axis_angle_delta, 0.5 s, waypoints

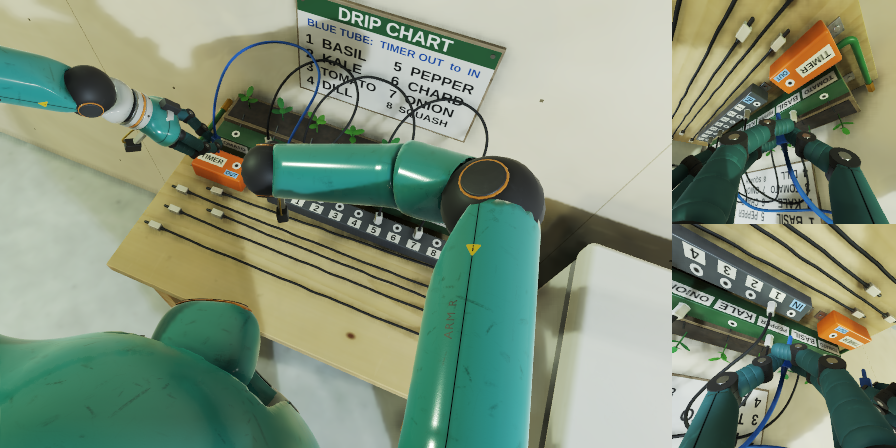R 509 111 880, 54 22 -82, -50 86 -10, 0, tips 0 -8 144, 12 -5 141, -12 13 147. L 509 267 891, 47 -38 -80, 70 71 7, 0, tips 0 9 145, 12 2 142, -12 -13 147. Base. Camera 91 -140 1567, 45 15 -88, 38 -92 3

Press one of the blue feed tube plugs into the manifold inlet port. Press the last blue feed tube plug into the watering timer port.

right position: 2.6 1.8 -7.5; rotation: 0.02 -1.00 0.01 10.0; thumb: 0.0 2.4 -1.4; index: 0.0 -1.2 -0.7; middle: 0.0 -3.0 -1.6
left position: 2.4 0.1 -7.4; rotation: 0.00 -1.00 0.01 9.4; thumb: 0.0 -2.6 -1.6; index: 0.0 1.4 -0.8; middle: 0.0 3.1 -1.7
base: 0.0 0.0 0.0
